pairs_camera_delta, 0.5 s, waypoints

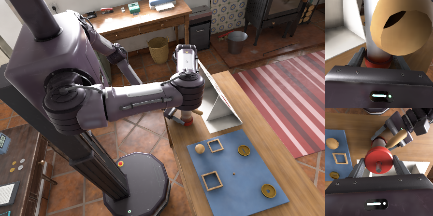R 120 -38 976, 13 63 76, -36 -69 63, 69. L 136 56 1095, 83 50 -24, -55 69 -47, 70. Base. Camera 1703, -13 -63 -77

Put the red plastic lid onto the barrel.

R: rotation rx=+0.6 ry=+3.1 rz=+3.9 grip=+18 | L: position x=+1 y=+2 z=+1 rotation rx=+0.4 ry=-0.8 rz=-0.3 grip=-10 | base forward=+0 left=+0 turn_left=+0.0
